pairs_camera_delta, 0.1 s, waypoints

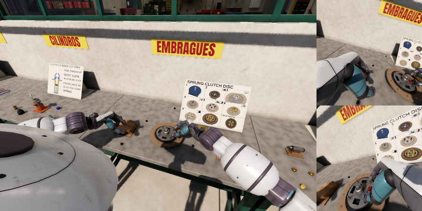R 104 152 866, -73 37 58, 34 -54 77, 26, tips 23 26 153, 23 89 154, 9 54 84. L -206 128 846, 72 56 40, 2 57 -82, 26, tips 21 -26 153, 22 -91 155, 9 -55 93. Base. Camera 704, -2 -82 -57

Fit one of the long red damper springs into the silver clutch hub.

R: position x=+15 y=-17 z=-21 rotation rx=-0.8 ry=+4.1 rz=+2.0 grip=+2 thumb thumb_x=-1 thumb_y=+0 thumb_z=+0 index index_x=+0 index_y=+1 index_z=+0 middle middle_x=+0 middle_y=-1 middle_z=+7 | L: position x=+0 y=+1 z=+0 grip=+1 thumb thumb_x=+0 thumb_y=+0 thumb_z=+0 index index_x=+0 index_y=+0 index_z=+0 middle middle_x=-1 middle_y=+0 middle_z=+0 | base forward=+0 left=+0 turn_left=+0.0
